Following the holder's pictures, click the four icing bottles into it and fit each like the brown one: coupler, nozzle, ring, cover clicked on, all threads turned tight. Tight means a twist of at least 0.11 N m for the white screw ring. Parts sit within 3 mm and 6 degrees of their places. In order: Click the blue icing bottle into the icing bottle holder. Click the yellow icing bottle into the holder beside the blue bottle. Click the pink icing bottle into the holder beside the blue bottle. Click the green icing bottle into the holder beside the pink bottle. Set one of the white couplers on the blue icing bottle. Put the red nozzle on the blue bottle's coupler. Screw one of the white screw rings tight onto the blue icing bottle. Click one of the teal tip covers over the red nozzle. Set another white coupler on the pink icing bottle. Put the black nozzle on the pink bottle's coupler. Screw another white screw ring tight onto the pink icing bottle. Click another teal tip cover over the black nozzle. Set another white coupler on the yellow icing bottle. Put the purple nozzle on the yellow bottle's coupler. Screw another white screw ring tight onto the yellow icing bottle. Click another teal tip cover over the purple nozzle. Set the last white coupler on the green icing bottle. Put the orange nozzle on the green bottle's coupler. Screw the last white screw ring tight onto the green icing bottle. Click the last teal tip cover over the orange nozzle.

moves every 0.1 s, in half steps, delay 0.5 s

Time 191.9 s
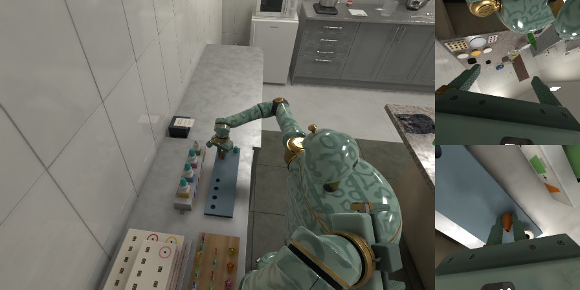C545 R508755484499600499421500562020e577684499 L574609293580548535496446584110e523653286

R426428502500478500500
R418436502500478500500e417484481
R411452501500480500500e414476475
R412468502501480501500
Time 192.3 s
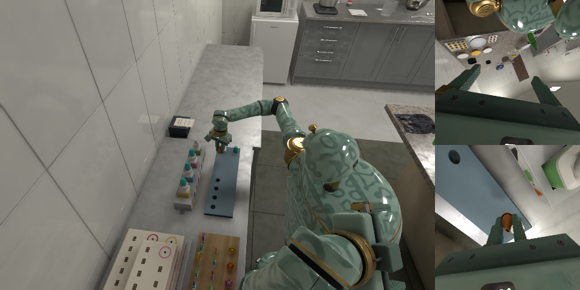C545 R503739485499600499416499554020e572683499 L574609293580548535496446584110e523653286

R432492502501482501500
R459512501501486501500
R483512503501492501500
hold
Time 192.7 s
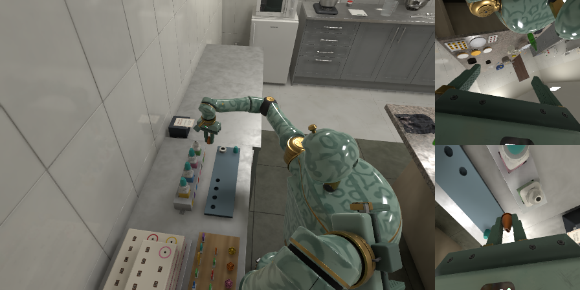C545 R487725485500600498408500539020e555679495 L574609293580548535496446584110e523653286

R500500500
hold
R501502499
R501506499
